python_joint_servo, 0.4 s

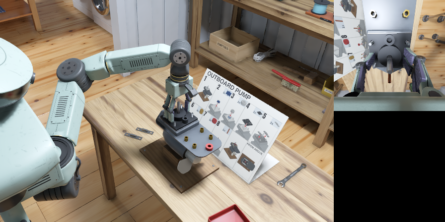R joints -58 108 76 96 70 102 49, 717 64 252, 0 0 -100, -100 1 0, 72. Torso joints 616. Base. Camera 112 -639 1008, 48 61 -63, 79 -61 0
arm.servo_j([-1.020, 1.879, 1.320, 1.671, 1.227, 1.777, 0.856])
arm.gripper.move(0.072)
torso.move(0.616)
base.move(0.000, 0.000, 0.000)

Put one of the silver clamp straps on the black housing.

arm.servo_j([-1.022, 1.913, 1.275, 1.595, 1.204, 1.840, 0.968])
arm.gripper.move(0.093)
